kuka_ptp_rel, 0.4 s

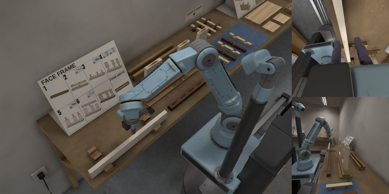R joints -33 25 38 98 -38 74 -35, 299 421 129, 0 0 -100, 100 1 0, 32. Torso joints 390. Base. Camera -240 849 1158, 47 -44 -76, -69 -73 0

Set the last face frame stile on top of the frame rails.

PTP_REL {A1 -1.76, A2 2.53, A3 -0.79, A4 1.66, A5 -0.54, A6 -4.44, A7 4.00}
